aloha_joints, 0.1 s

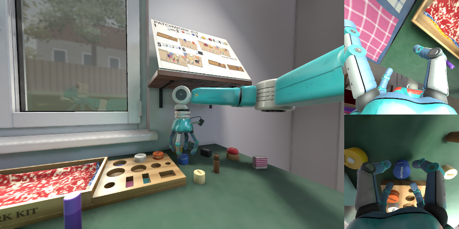R joints 64 68 -53 98 -94 94 101, 489 -350 830, 0 -1 -100, -52 86 -1, 62, tips 0 -38 123, 38 0 123, 0 38 123, -37 0 123. L joints 88 67 -58 108 -77 102 35, 441 250 968, 0 1 -100, 88 -47 0, 67, tips 0 40 124, 96 0 109, 0 -40 123, -96 0 109. Torso joints 328. Base. Head -36 2. Camera 152 -53 987, 81 -59 -4, -59 -81 0
[1.539, 1.164, -1.019, 1.885, -1.344, 1.779, 0.607, 0.53, 0.000, 0.040, 0.124, 0.096, 0.000, 0.109, 0.000, -0.040, 0.123, -0.096, 0.000, 0.109, 1.124, 1.186, -0.931, 1.706, -1.649, 1.635, 1.765, 0.49, 0.000, -0.038, 0.123, 0.038, 0.000, 0.123, 0.000, 0.038, 0.123, -0.037, 0.000, 0.123, 0.328, 0.000, 0.000, 0.000, -0.627, 0.035]

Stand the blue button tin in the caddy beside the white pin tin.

[1.539, 1.164, -1.019, 1.885, -1.344, 1.779, 0.607, 0.53, 0.000, 0.040, 0.124, 0.096, 0.000, 0.109, 0.000, -0.040, 0.123, -0.096, 0.000, 0.108, 1.112, 1.188, -0.931, 1.710, -1.653, 1.623, 1.764, 0.49, 0.000, -0.038, 0.123, 0.038, 0.000, 0.123, 0.000, 0.038, 0.123, -0.038, 0.000, 0.123, 0.328, 0.000, 0.000, 0.000, -0.627, 0.035]
